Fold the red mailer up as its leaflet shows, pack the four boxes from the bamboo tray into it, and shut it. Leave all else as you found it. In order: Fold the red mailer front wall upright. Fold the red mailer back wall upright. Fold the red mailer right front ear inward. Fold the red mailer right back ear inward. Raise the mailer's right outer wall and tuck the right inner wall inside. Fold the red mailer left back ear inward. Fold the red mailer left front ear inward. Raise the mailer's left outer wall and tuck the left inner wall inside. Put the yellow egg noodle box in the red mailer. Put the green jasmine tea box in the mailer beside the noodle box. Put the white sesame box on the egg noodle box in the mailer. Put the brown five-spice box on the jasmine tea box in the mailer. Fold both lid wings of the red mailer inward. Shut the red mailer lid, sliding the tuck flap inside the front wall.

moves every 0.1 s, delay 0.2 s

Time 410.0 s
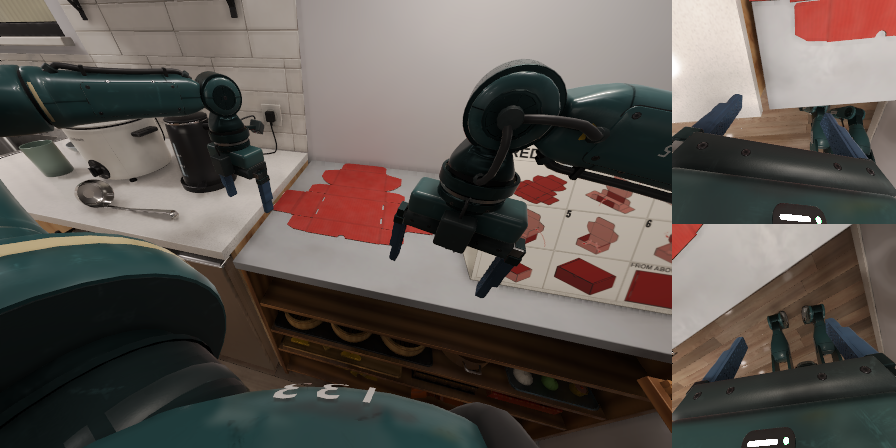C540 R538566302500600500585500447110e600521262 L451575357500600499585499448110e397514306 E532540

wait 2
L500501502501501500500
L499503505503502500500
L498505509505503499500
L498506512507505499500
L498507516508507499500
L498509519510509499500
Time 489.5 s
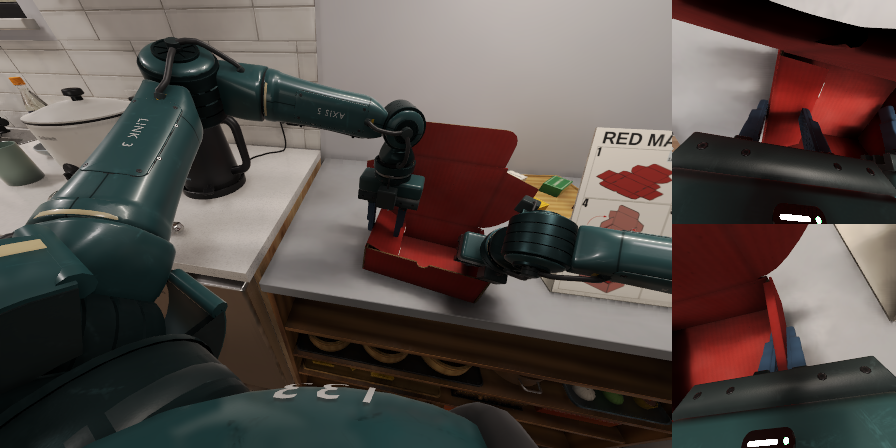C540 R575592328522581554593500462009e615527249 L527582341500600500593501463044e453513336 E532540

L500516500505500513491
L496516502506500516500
L495515502506500514490
L495512502503500508490e516497497
L497510501501500503490e506499499
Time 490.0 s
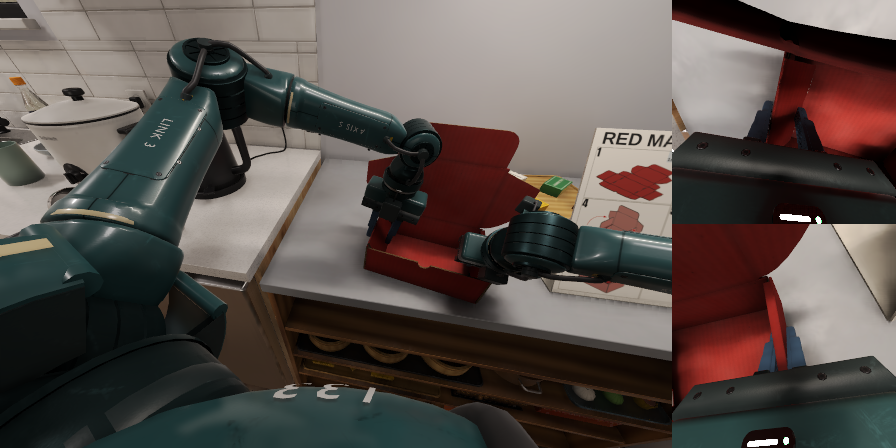C540 R576592328523581554592499462009e615527249 L524587342481598508591520463031e461513336 E532540

L499509500499500501490
L500509500498500499490
L501508500497500494490
L501507500495500489490
L502507500494500486490
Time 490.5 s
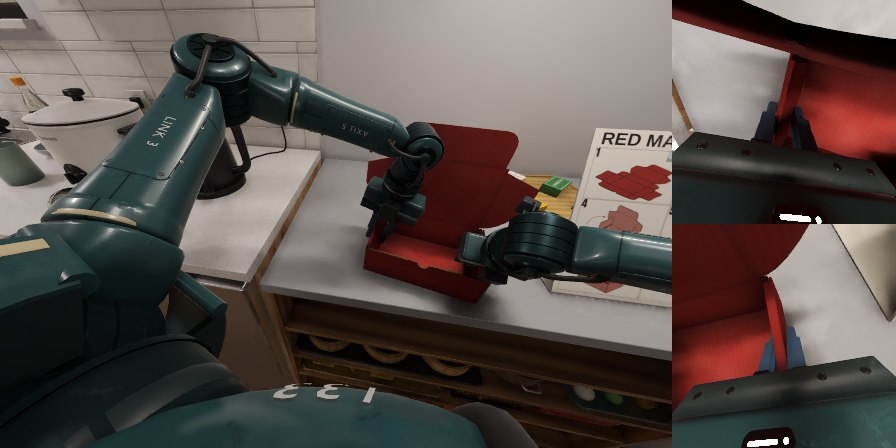C540 R576592328523581554593499462009e615527249 L523588343480598508591522463021e463512335 E532540

L502506500494500487491
L501505500497500493492
L500504500499500498494
L501504500500500500494
L501504500500500500494
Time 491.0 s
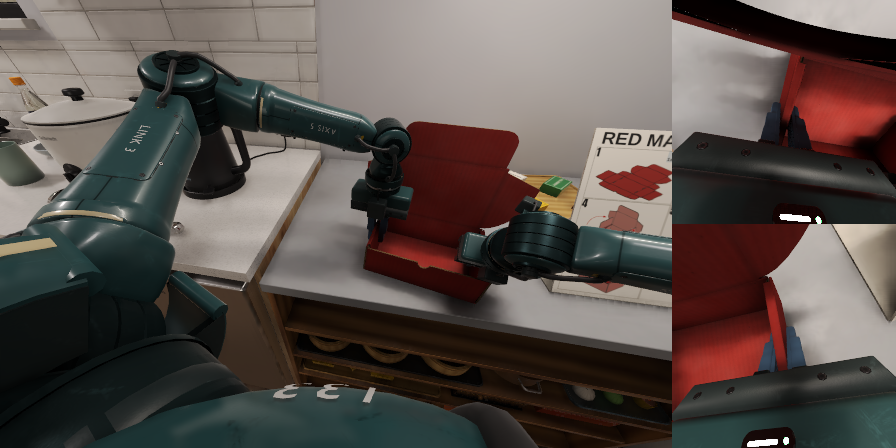C540 R576592328523581554593499462009e615527249 L523588343500600500593500462011e450516337 E532540

L501503500500500500495
hold
hold
hold
hold
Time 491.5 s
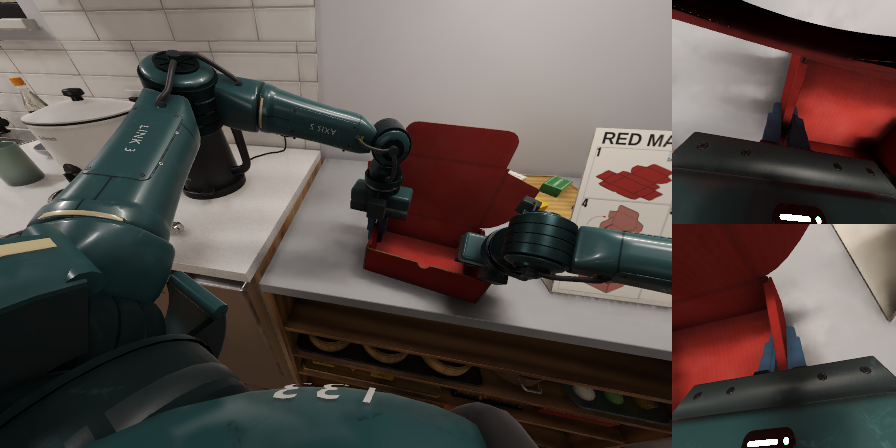C540 R576592328523581554593499462009e615527249 L523589343500600501593501462009e450516337 E532540

hold
hold
L502503500499500499500
hold
hold
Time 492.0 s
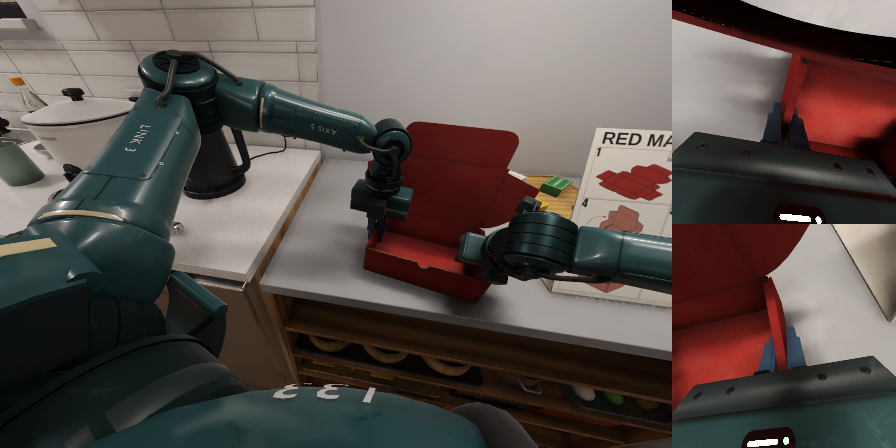C540 R576592328523581554593499462009e615527249 L523589343499600501593501462008e451516337 E532540

hold
hold
L503503503508500498500
L504503506518500496500
L505504509525501495509
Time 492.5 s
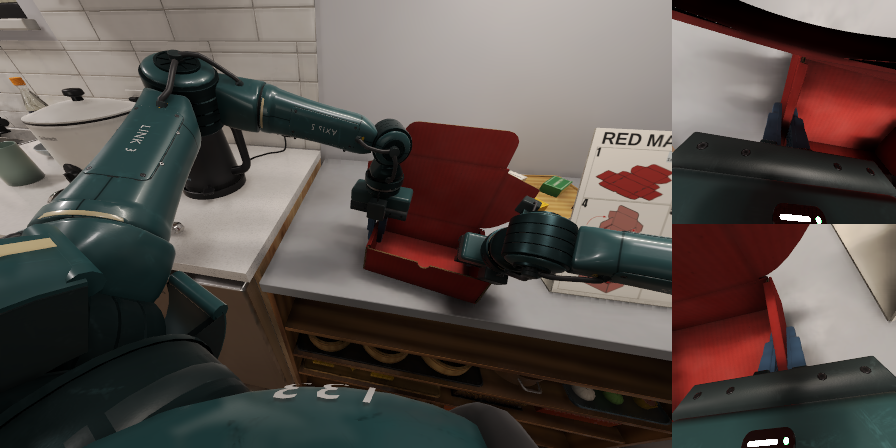C540 R576592328523581554593499462009e615527249 L523589343499600502593502462008e451516337 E532540

L505504510529501497500e511483494
L504504510530502498509e517484494
L504504509528502497509e518490496
L504506508523502497509
L503508506517502498509e515506503
